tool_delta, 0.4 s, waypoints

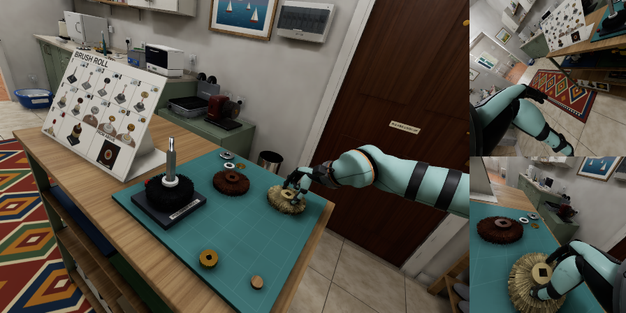R 210 338 458, -37 93 -4, -12 0 99, 33, tips 12 8 105, 13 71 106, 5 37 62. L -368 141 -108, 0 100 0, 53 0 -85, 81, tips 13 10 103, 18 -89 104, 3 -90 105. Base. Head -33 14. Camera 1241, 8 48 88, 99 -17 0

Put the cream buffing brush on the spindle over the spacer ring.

R500500500500500500490t500507500i500493500m500500500 L500500500500500500500 B500500500
